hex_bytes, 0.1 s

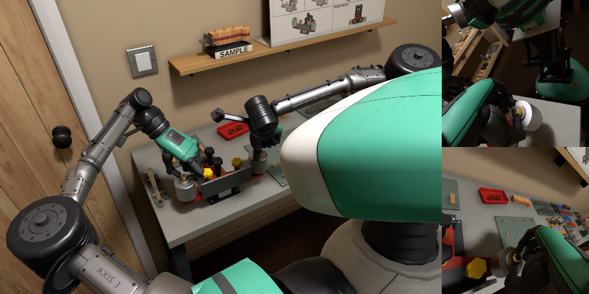R 82 499 600, 0 100 1, 28 -1 96, 11, tips 18 28 107, 17 65 107, 6 44 74, -9 40 64, -21 39 58. L -116 496 508, 1 100 1, -94 0 35, 10, tips 17 -29 107, 17 -65 108, 7 -43 74, -10 -40 66, -22 -39 59. Base. Camera 627, -3 62 79, 100 5 0

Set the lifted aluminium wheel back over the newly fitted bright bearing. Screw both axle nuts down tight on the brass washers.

7FE8047E58058025DDE378008008008008008008008008008008008008008008007FB80D7F97F8800543E57800800800800800800800800800800800800800800800800800800
